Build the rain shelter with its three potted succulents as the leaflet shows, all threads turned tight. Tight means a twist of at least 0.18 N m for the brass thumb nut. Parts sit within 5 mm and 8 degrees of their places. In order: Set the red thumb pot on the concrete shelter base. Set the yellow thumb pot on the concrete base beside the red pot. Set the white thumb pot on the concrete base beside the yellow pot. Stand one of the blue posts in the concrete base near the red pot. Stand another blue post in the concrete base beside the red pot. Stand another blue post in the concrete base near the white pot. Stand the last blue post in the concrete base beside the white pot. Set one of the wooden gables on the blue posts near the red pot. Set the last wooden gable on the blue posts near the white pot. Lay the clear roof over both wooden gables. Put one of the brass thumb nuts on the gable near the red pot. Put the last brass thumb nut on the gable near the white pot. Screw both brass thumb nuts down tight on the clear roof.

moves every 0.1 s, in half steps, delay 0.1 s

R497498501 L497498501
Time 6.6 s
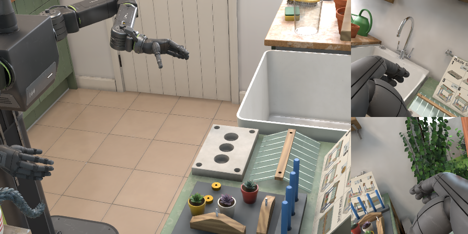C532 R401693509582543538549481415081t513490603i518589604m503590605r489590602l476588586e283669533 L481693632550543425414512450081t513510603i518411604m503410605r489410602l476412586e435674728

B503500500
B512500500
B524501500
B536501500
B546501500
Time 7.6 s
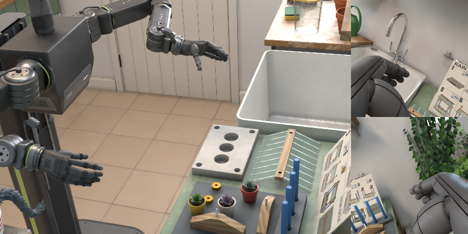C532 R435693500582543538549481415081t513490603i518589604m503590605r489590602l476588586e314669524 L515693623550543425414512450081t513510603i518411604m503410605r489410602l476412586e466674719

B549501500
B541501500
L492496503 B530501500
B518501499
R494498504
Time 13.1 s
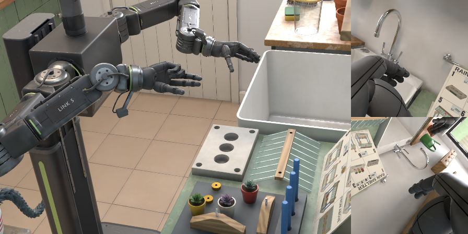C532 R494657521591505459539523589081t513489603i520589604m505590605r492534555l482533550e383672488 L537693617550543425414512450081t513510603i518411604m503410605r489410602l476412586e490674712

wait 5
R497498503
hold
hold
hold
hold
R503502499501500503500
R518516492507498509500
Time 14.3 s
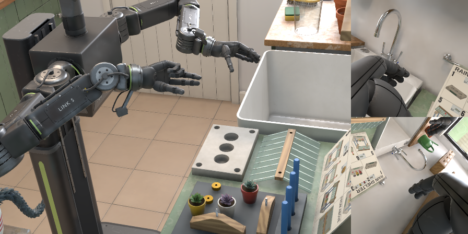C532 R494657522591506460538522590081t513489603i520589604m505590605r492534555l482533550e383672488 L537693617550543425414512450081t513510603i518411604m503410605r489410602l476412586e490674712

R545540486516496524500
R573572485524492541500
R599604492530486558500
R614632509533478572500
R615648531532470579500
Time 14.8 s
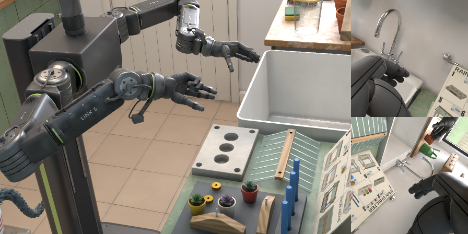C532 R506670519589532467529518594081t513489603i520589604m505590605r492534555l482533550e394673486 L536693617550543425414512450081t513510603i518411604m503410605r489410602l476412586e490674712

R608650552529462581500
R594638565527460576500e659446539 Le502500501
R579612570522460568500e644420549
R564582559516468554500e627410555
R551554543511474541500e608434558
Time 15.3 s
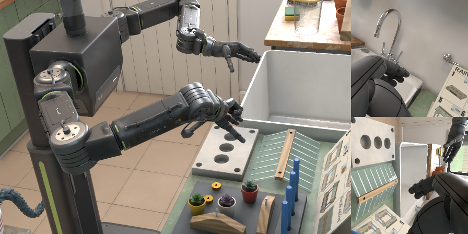C532 R525699531564577498496506600081t513489603i520589604m505590605r492534555l482533550e427673490 L537693617550543425414512450081t513510603i518411604m503410605r489410602l476412586e490674712

R539528531509482525500e583460550
R525512519505488513500e551476534
R511504509
hold
hold
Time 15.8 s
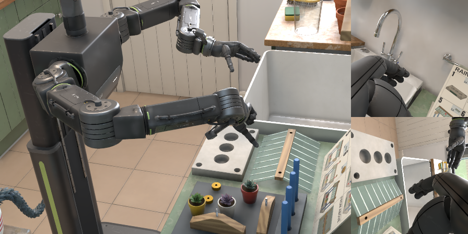C532 R532705537551586508484500599081t513489603i520589604m505590605r492534555l482533550e442664499 L537693617550543425414512450081t513510603i518411604m503410605r489410602l476412586e490674713

hold
Ri500499501 L498500504
R497494501500494500500t500506501i500491501m500494500 L498504516
R496494498500486500500t500511501i500487501m500488500 L498510536
R493510497500474500500t500508501m500488500 L496520566
R492540494499464502500t500505500i500497500m500495500 L496528592
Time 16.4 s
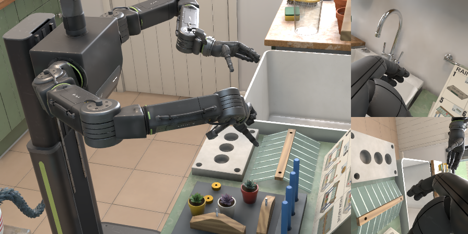C532 R532704537551585510482500598074t513495604i520580606m505584605r492534555l482533550e443664500 L537694619550543425414512450081t513510603i518411604m503410605r489410602l476412586e489675714

R491580496499466502500t500501500 L495532611
R494612498498472499500t500511501i500495500m500496500r500500499l500500499e530556517 L494536619
R494628498498484499500t500502500i500499500m500498500r499500500e523558512 L495536621
R494626498498490499500t500510500i500497500m500495500r500500499e516556513 L495536621
R494602498t500498500i500502500m500501500r500500501l501500500 L495538621
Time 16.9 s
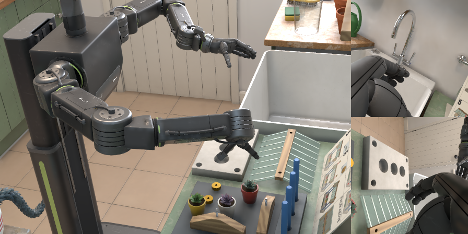C532 R531719536548586519462500593057t513505605i520574606m505576605r492534555l482533550e448673502 L536700639550542424414512450081t513510603i518411604m503410605r489410602l476412586e469677730

R496574500500498500500t500498500m500501500 L495538621
R497544501 L495538621
Re504514506 L495536621e397498524
L493534614e407506515
L494530604e421516508
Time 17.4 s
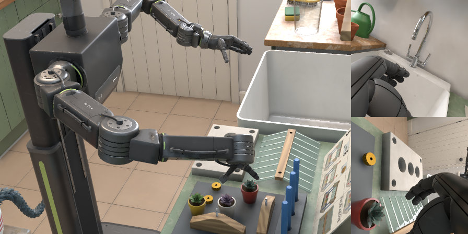C532 R530734536547586520461500592059t513504605i520576606m505576605r492533556l482533550e449680504 L536708663550542424414512450081t513510603i518411604m503410605r489410602l476412586e445676739

L494526582e438524504
L496520561e459524500
L498512536e473516502
Le489512500
L498500506
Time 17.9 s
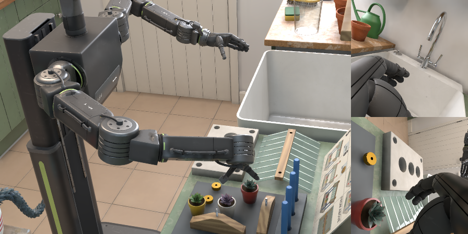C532 R530734536547586520461500592059t513504605i520576606m505576605r492533556l482533550e449680504 L535713680550543424414512450081t513510603i518411604m503410605r489410602l476412586e432679740

hold
hold
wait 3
R497498497 L496496498
hold
hold
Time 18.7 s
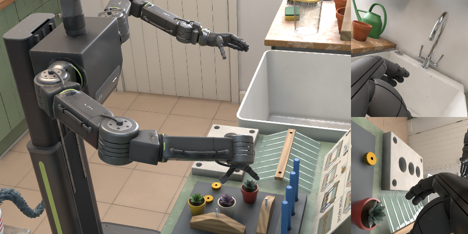C532 R530734536547586520461500592059t513504605i520576606m505576605r492533556l482533550e449680504 L535713680550543424414512450081t513510603i518411604m503410605r489410602l476412586e432680740

hold
hold
R498510499
R497524501
R497546501e507518509
R498564499
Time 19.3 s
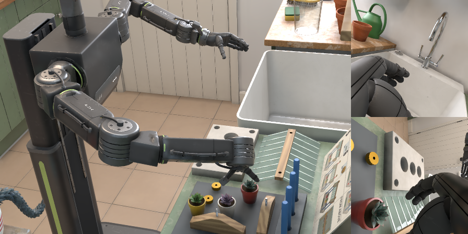C532 R530736536547586520461500592059t513504605i520576606m505576605r492533556l482533550e450681504 L535713680550543424414512450081t513510603i518411604m503410605r489410602l476412586e432680740

R496574498
R496572500
R496556498
R498538499
R497520501
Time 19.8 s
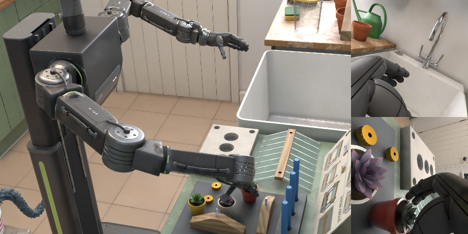C532 R530750536547586520461500592059t513504605i520576606m505576605r492533556l482533550e451688506 L535713680550543425414512450081t513510603i518411604m503410605r489410602l476412586e432680740

hold
hold
hold
R496500498t500501500i500499500m500497500
R498502499t500506500i500493500m500492500
Rt500510500i500489500m500488500
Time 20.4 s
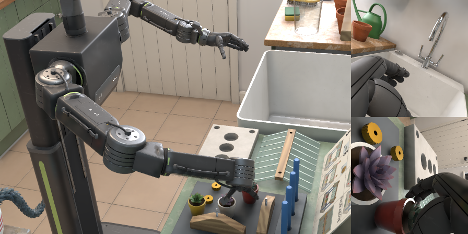C532 R530752536547586520461500592058t513504605i520575606m505574605r492533556l482533550e451689507 L535713680550543424414512450081t513510603i518411604m503410605r489410602l476412586e432680740

R498500499t500509500i500489500m500489500
Rt500508500i500496500m500501500
R498496499t500499499m500499499
R498482499t500505499i500497499m500496498r500500499
R497464503t501510499i499493499m500491498r500500497l500500498
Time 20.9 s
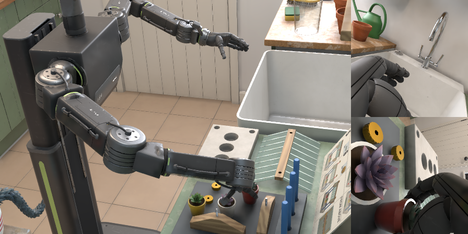C532 R530752536547586520461500592046t513509605i520566606m505568605r492533556l482533550e452689507 L535713680550543424414512450081t513510603i518411604m503410605r489410602l476412586e432680740

R495444517t501515499i499493499m500492499e495466487
R493434538l501500498e493458486
R492438566t500517498i500492499m500491499r500500498l501500498e501460492
R489448589500498500500t500516498r500500498e505468498
R488464612m500491498r500500498l500500498e510478506
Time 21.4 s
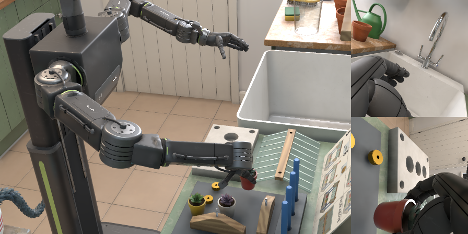C532 R530742542547586520461501592042t513510605i520564605m505566605r492533552l483533547e450683505 L535713680550543424414512450081t513510603i518411604m503410605r489410602l476412586e432680740

R486476626502496501500e520482515
R486486637r500500498l500500498e527488524
R484496643e534488532
R484498647e541488541
R483502649500496500500r500501498l500501499e547486552
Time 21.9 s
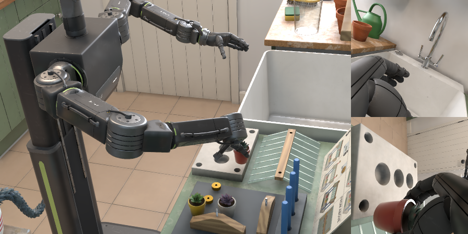C532 R528738568547586520459500591042t513510605i520564605m505566605r492533550l482533545e454679508 L535713680550543424414512450081t513510603i518411604m503410605r489410602l476412586e432680740

R483500649e550488558
R483504649e552488567
R484508643e550492571
R485512630503498499500e548498572
R487518599r499501499l500501499
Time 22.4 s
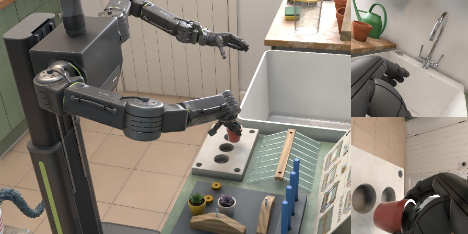C532 R525739598546586521458501591042t513510605i520564605m505566605r492534548l482534544e464676520 L535713680550543425414512450081t513510603i518411604m503410605r489410602l476412586e432680740

R490520565
R494516534
hold
Rr500501500
hold
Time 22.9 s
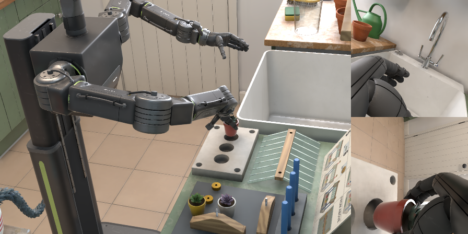C532 R524742609546586522457500590042t513510605i520564605m505566605r491535547l482535543e469678528 L535713680550543424414512450081t513510603i518411604m503410605r489410602l476412586e432680740

hold
R496504500500500496500
R494512500500500494500
R494522500499500493500
R494528500
R496532500
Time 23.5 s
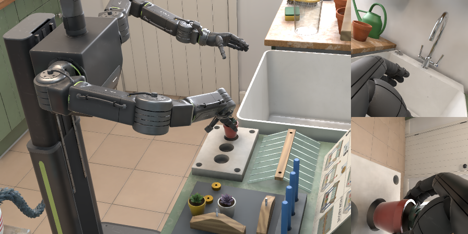C532 R523745609548585522457501590042t513510605i520564605m505566605r491536547l482535543e469679528 L535713680550543424414512450081t513510603i518411604m503410605r489410602l476412586e432680740

R496532498501500498500
R496530498
R498524499
hold
hold
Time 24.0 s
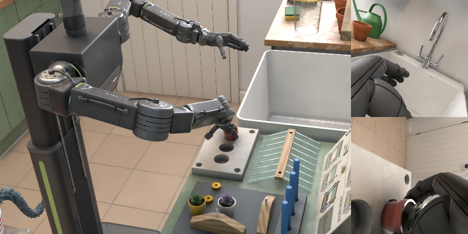C532 R523751609549584522457501590042t513510605i520564605m505566605r491536547l482535543e469683528 L535713680550543424414512450081t513510603i518411604m503410605r489410602l476412586e432680740

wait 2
Rt500512498i499494499m500493498
R496496498t500504500i500498500m500498500
Rt500499500i500501500m500501500
Rt500499500m500501500
Rt500499500i500502500m500502500
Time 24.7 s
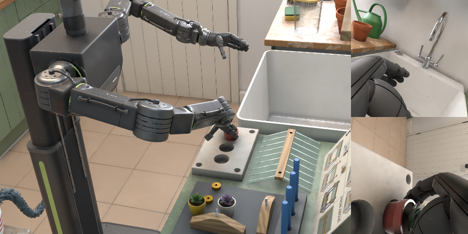C532 R523751609549584522457501590045t513508605i520565605m505566606r491536547l482535543e469684528 L535713680550543424414512450081t513510603i518411604m503410605r489410602l476412586e432680740

R499494497t500498500i500502500m500502500
R498482499t500495500i500508500m500506500r500500501l500500501e502482501
R497464497t500494500i500509500m500508500r500499504l501498502
R494444493t500497500r500499503l500498504
R490432483500504500500i499503500r500499506l500499503
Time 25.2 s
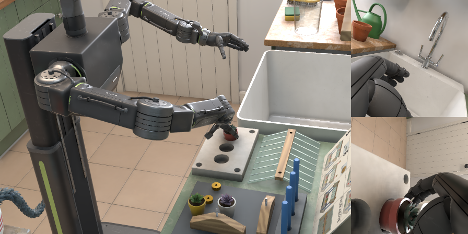C532 R523749609549584522457501590057t513504605i521573606m505573606r491535549l482534544e469682528 L535713680550543424414512450081t513510603i518411604m503410605r489410602l476412586e432680740

R483434458500510500500l500500502
R472446432499518502500l501500501e462438441
R463464407501524503500r500500502l500500501e450440429
R457476391501528503500l500500501
R453486380501530503500l500500501
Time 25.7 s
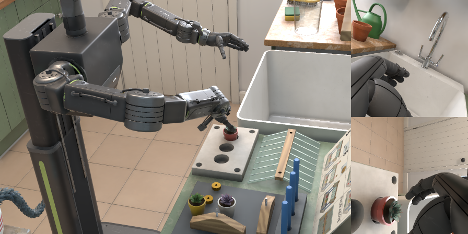C532 R520738600551584518465502593061t513503605i520576606m505576606r492534555l482533547e464670519 L535713680550543424414512450081t513510603i518411604m503410605r489410602l476412586e432680740

R449494373500532504500l500500501
R447498367500534504500l500500501e412466424
R448500365500534504500l500500501e406472428
R446500365500534504500l501500501e396484428
R447502367500534504500l501500501e387504429
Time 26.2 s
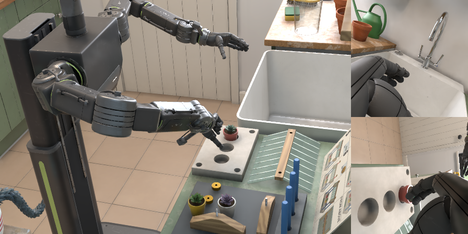C532 R511736575552585507486500599061t513503605i520576606m505576606r492534556l482533549e447662503 L535713680550543424414512450081t513510603i518411604m503410605r489410602l476412586e432680740

R447502367500534504500e377526431
R448502365500536504500e367544435
R448504365498536504500e364556447
R449506364498536504500e364554458
R450512371498534504500e379546473
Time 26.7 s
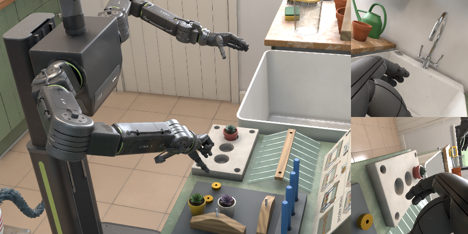C532 R501736548550586496509499600061t513503605i520576606m505576606r492534556l482533550e423667490 L535713680550543424414512450081t513510603i518411604m503410605r489410602l476412586e432680740

R454514381499530502500e393530486
R464520409499522502500
R475520440499516502500
R487516469
hold
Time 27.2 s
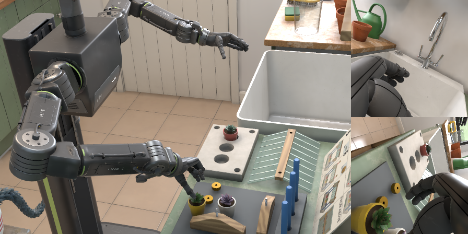C532 R493739527547587487528500596061t513503605i520576606m505576606r492534556l482533550e403674486 L535713680550543424414512450081t513510603i518411604m503410605r489410602l476412586e432680740

hold
hold
hold
R497510501
R499524502
R499542502
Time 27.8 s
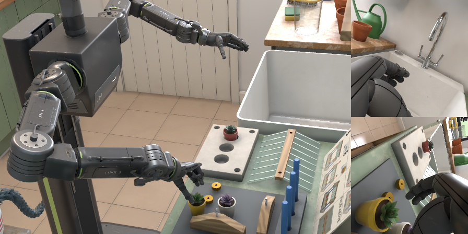C532 R492741525547587485530500595061t513503605i520576606m505576606r492534556l482533550e402674486 L535713680550543424414512450081t513510603i518411604m503410605r489410602l476412586e432680740

R499554502
R497552501
R497540501
R497524501
hold
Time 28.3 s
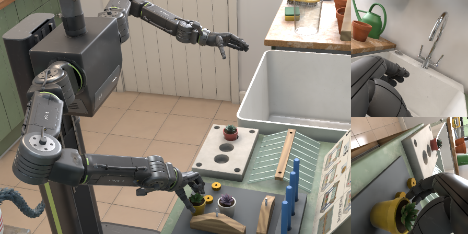C532 R493750525547587485530500595061t513503605i520576606m505576606r492534556l482533550e406676486 L535713680550543425414512450081t513510603i518411604m503410605r489410602l476412586e432680740

hold
hold
hold
Rt500504500i500495500m500495500
R498500499t500510500i500490500m500489500
Rt500511500i500489500m500488500
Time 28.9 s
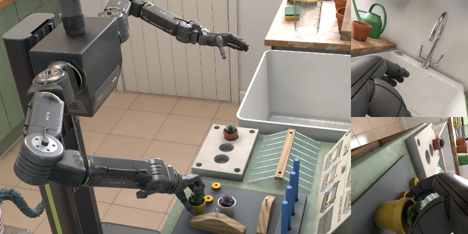C532 R492752525547587485530500595056t513505605i520573606m505573606r492534556l482533550e406677486 L535713680550543425414512450081t513510603i518411604m503410605r489410602l476412586e432680740

Rt500510500i500494500m500495500
Rt500499500i500500499
R497498501t500505499i500498499m500496498r500500499
R499484502t501511498i500495499m500493498r500500497l500500498
R500466504500498500500t501516498i499493500m500492498
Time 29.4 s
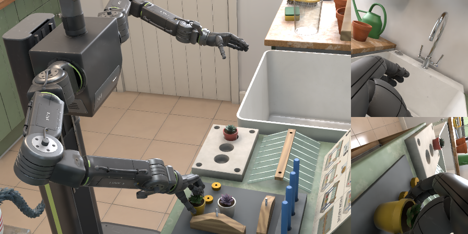C532 R492752525547587485530500595045t513509605i520567605m505567605r492534555l482533550e406677486 L535713680550543425414512450081t513510603i518411604m503410605r489410602l476412586e432680740

R508448523500492500500
R516442546500482500500t500516498i499492499m500491498r500500498l501500498
R528452579500470500500r500500498
R537466602500460500500r500500498l501501498
R545480621500454500500r500500498l500500498
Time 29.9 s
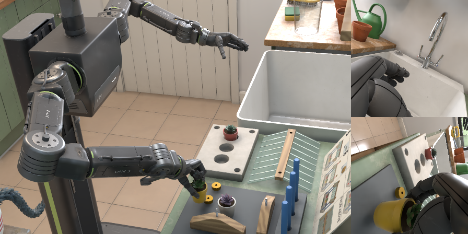C532 R496743533548587490520500598042t513511605i520565605m506566605r492534551l483533546e409675486 L535713680550543425414512450081t513510603i518411604m503410605r489410602l476412586e432680740

R546488628500450500500
R547490630501450498500r500500498l500500498e621506538
R547490630501450498500e621510548
R547490630501450498500e619514557
R547490630501450498500r500501499l500501499e616520566
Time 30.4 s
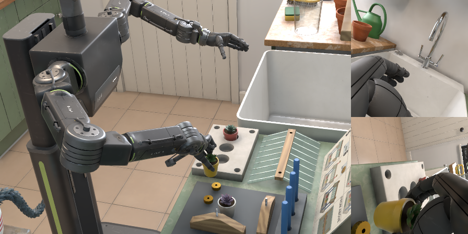C532 R505741559548587506486501599042t513511605i520565605m506566605r492534549l482533544e431675492 L535713680550543425414512450081t513510603i518411604m503410605r489410602l476412586e432680740

R547490630500450500500e614522576
R548490629500450500500e613524588
R546496623502452501500e602526593
R542502613503458499500r500501499l500501500e591526594
R530512584503468499500e562526574
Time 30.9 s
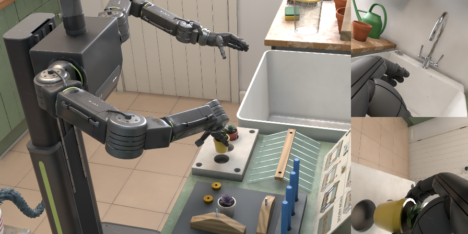C532 R515740585543588522453501588042t513511605i520565605m506566605r492535548l482534543e454679508 L535713680550543425414512450081t513510603i518411604m503410605r489410602l476412586e432680740

R518516555501480498500e542522555
R506516526501490498500e519516527
Re506512511
hold
hold
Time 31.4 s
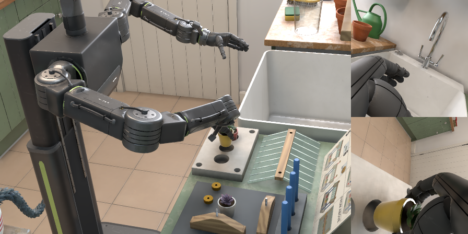C532 R518742595540587528443500582042t513511605i520565605m506566605r492535547l482535543e462683518 L535713680550543424414512450081t513510603i518411604m503410605r489410602l476412586e432680740

hold
hold
R496506498499500497500
R494514498498500495500
R494522498
R494528498500500496500
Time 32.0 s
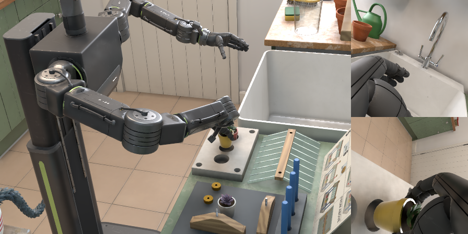C532 R518744595541587527443502582042t513511605i520565605m506566605r492535547l482535543e462684518 L535713680550543424414512450081t513510603i518411604m503410605r489410602l476412586e432680740

R496530498
R496532498
R498528499
R498522499
R498514499
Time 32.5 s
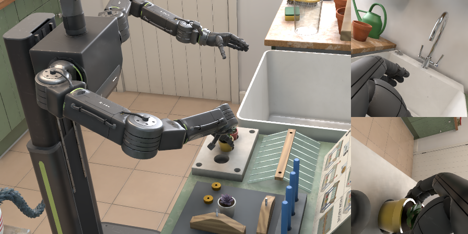C532 R518750594543586527443502582042t513511605i520565605m506566605r492535547l482535543e462688518 L535713680550543424414512450081t513510603i518411604m503410605r489410602l476412586e432680740

hold
hold
hold
Rt500512499i500495500m500493499
R496496498t500504500i500498500m500498500
Rt500499500i500501500m500501500
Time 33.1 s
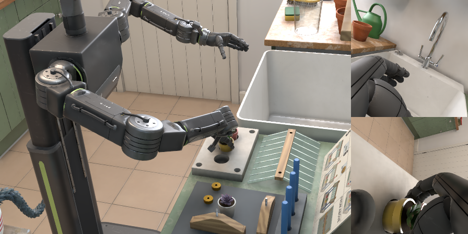C532 R518751595543586527443502582043t513510605i520566605m506566605r492535547l482535543e462689519 L535713680550543424414512450081t513510603i518411604m503410605r489410602l476412586e432680740

Rt500499500m500501500
Rt500499500i500502500m500502500
R498496499t500498500i500502500m500502500
R498482499t500495500i500507500m500505500r500500501l500499501e503484499
R499466497t500494500i500508500m500507500r500499504l500500502
